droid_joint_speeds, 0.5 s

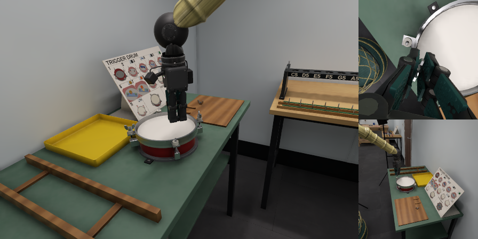R joints 145 -4 17 95 -8 -51 -19, 765 -37 147, 0 0 -100, 65 -76 0, 9. Torso joints 527. Base. Camera 491 482 417, 41 -80 -44, -90 -43 -6

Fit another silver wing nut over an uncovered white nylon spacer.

[-0.05, -0.06, 0.04, -0.01, 0.01, 0.05, 0.03, 1.00, 0.000, 0.000, 0.000, 0.000]
